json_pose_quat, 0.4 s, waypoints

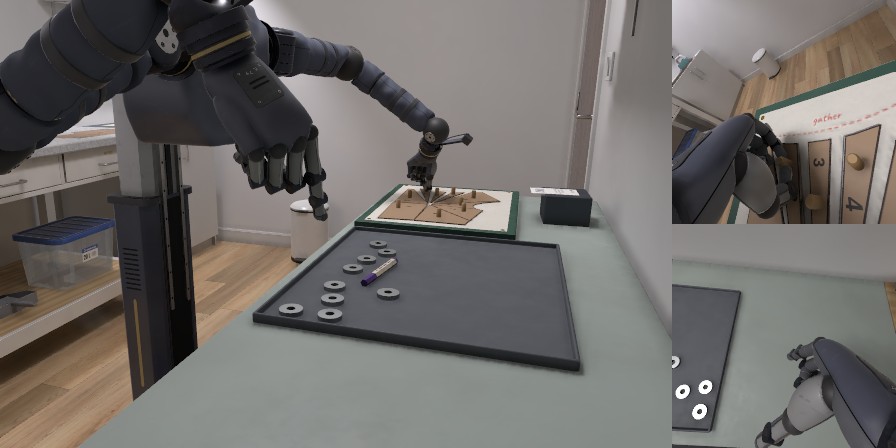R 426 -456 255, -26 48 -84, 88 -23 -41, 72, tips 15 -12 123, 15 106 124, 6 44 75, -10 40 66, -21 39 60. L 348 682 27, -3 3 -100, 49 -87 -4, 2, tips 18 -33 107, 18 -57 108, 7 -43 71, -10 -41 63, -22 -39 57. Base. Camera 687 -977 363, -34 90 -26, 94 35 0
{"right": {"position": [0.426, -0.456, 0.255], "rotation": [0.282, -0.784, -0.552, -0.031], "gripper": 0.072, "thumb": [0.015, -0.012, 0.123], "index": [0.015, 0.106, 0.124], "middle": [0.006, 0.044, 0.075], "ring": [-0.010, 0.040, 0.066], "little": [-0.021, 0.039, 0.060]}, "left": {"position": [0.348, 0.682, 0.027], "rotation": [0.018, -0.967, -0.254, 0.013], "gripper": 0.002, "thumb": [0.018, -0.033, 0.107], "index": [0.018, -0.057, 0.108], "middle": [0.007, -0.043, 0.071], "ring": [-0.010, -0.041, 0.063], "little": [-0.022, -0.039, 0.057]}, "base": [0.000, 0.000, 0.000]}

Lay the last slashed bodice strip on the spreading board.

{"right": {"middle": [0.006, 0.043, 0.075]}, "left": {"position": [0.348, 0.682, 0.025], "gripper": 0.001, "thumb": [0.018, -0.034, 0.106], "index": [0.019, -0.055, 0.107], "middle": [0.007, -0.043, 0.072], "little": [-0.021, -0.039, 0.057]}}
